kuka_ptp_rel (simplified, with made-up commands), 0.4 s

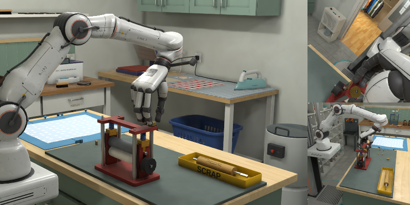R joints 6 36 69 -66 143 109, 577 -113 241, 1 0 -100, -99 -14 -1, 38, tips 22 37 177, 34 96 178, 9 96 178, -14 57 94, -30 56 84. Torso joints 578. Base. Camera -561 -1324 660, 67 71 -21, 73 -68 1

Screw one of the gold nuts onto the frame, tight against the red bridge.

PTP_REL {A1 -5.65, A2 -7.75, A3 12.43, A4 -0.41, A5 -20.00, A6 -8.87}
GRIP(37.6)
SET_little({little_x 0.1, little_y -1.0, little_z 0.6})
